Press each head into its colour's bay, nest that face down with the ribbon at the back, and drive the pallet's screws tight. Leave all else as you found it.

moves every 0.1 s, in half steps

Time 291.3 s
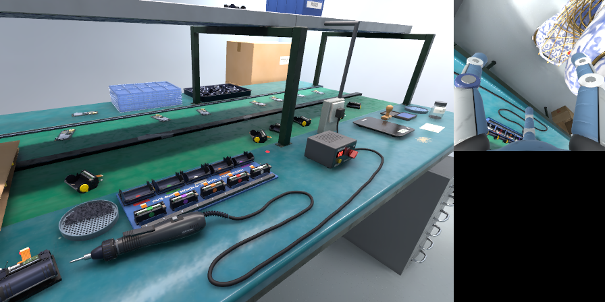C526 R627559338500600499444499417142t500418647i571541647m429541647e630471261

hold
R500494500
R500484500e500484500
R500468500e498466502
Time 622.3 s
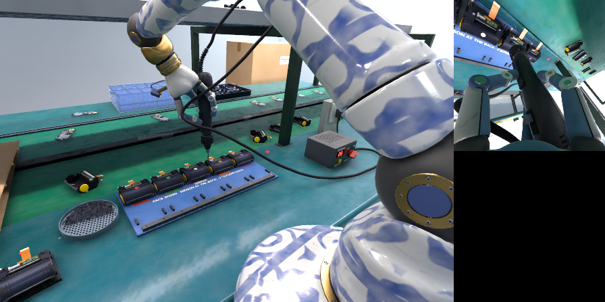C526 R484553414551583521556449566033t500472645i519512648m479509648e508476347

R500512500m540480470e505504508
hold
R502510502
hold
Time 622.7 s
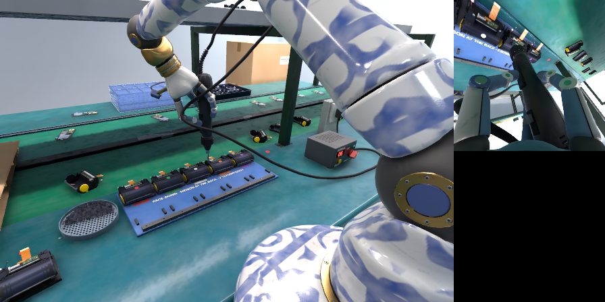C526 R484554414552583521555449566033t500472645i519512648m479509648e509476348

R500508500
hold
hold
R502508502
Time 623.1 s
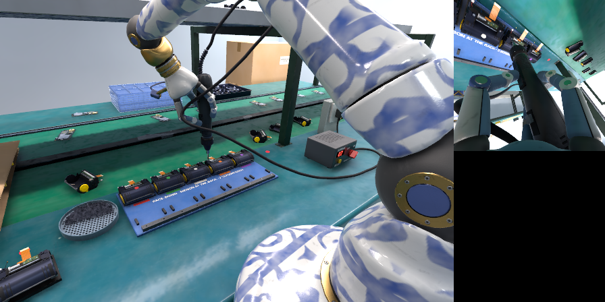C526 R484554414552583521555449566033t500473645i519513648m479510648e508477348

hold
hold
hold
hold
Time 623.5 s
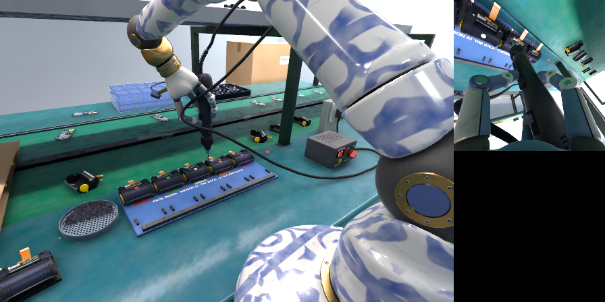C526 R484554414552583521555449566033t500473644i519513648m479510648e508477348

hold
hold
hold
hold
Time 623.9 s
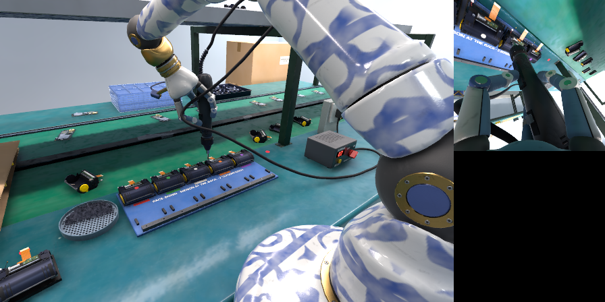C526 R484554414551583521555449566033t500473644i519513648m479510648e508477348

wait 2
R500504500t500519493i468479478m535483478
R500500500t500513496i474483485m529486484
R502498500t500510497i478485488m524489487
R502500500t500508498i480487490m521490490
Rt500507498i482489491m519492491
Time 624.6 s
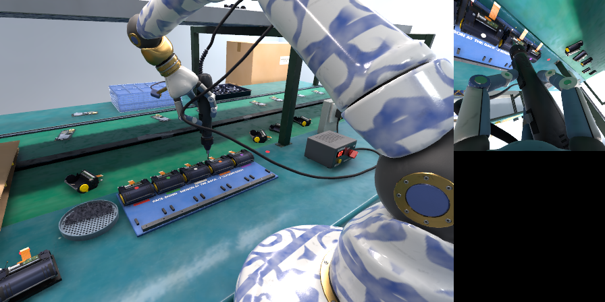C526 R484553414552583520555449566035t500471645i520512648m478510649e509476348

Rt500506498i484490492m518493492
Rt500505499i485491493m516493493
Rt500505499i486491494m516494493
Rt500504499m515494494
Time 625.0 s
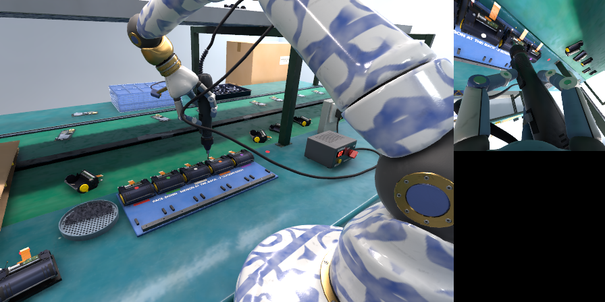C526 R484553414551583520556450566036t500469646i520512648m478510649e509476348

Ri487492494
Rm514494494
hold
R502498500t500505499i486491493m516494493
R504478498t500508498i482489491m519492491
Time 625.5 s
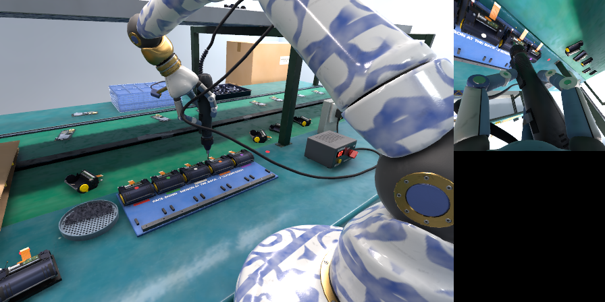C526 R484553414551583520556450566037t500469645i520512649m478510649e509476348

R513460491t500509498m520491491
R540464471502502500500i481489491
R567482451
R578496442500504500500
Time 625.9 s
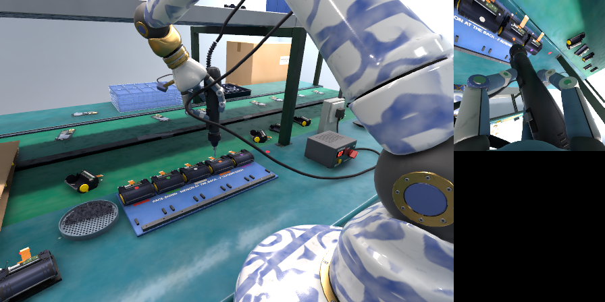C526 R492548409551583521556449565036t500469646i520511649m478509649e515467343

R580502440
R572510447500506498500
R563514454
R553518460
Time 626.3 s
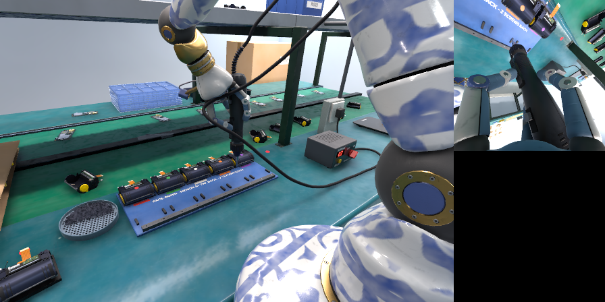C526 R506550399552583520558449563036t500469646i520511649m478509649e523457334

R546520467498504500500
R534514476
R523510482
R511504491
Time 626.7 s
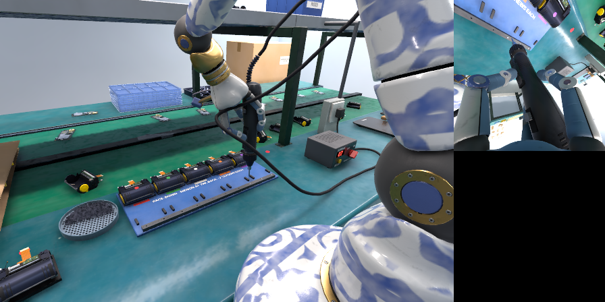C526 R515554392552583518559449563036t500469646i520511649m478509649e527455331

hold
R500496500
hold
hold
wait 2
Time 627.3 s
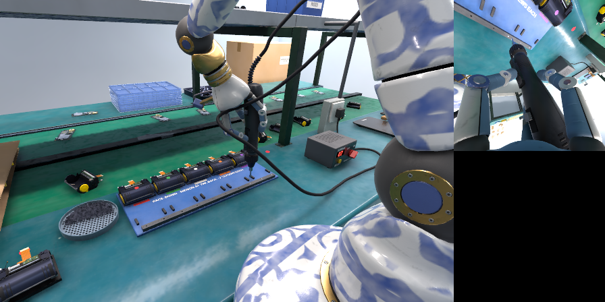C526 R515554392552583518559449563036t500469646i520511649m478509649e527454330

R499506492
R499512488
R499514490
R500510496
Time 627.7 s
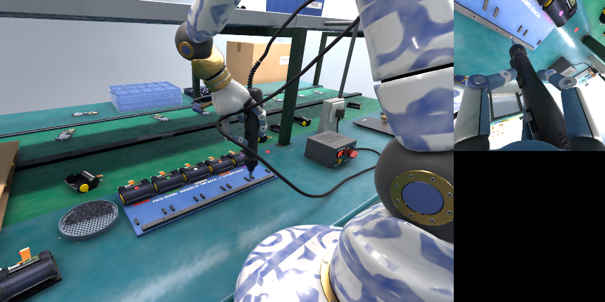C526 R515557390552583518559449563036t500469646i520511649m478509649e526455330

R500508500
R500506500
hold
hold
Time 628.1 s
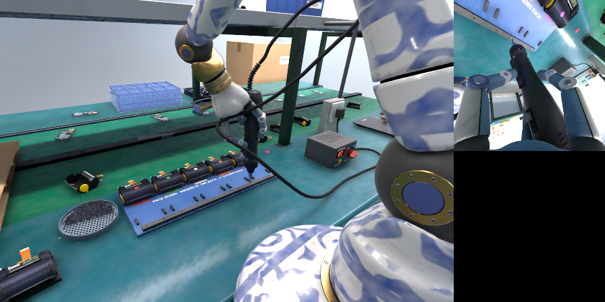C526 R515558390552583518559449563036t500469646i520512649m478509649e526455331

hold
hold
hold
R498484504
R493468513e510498499
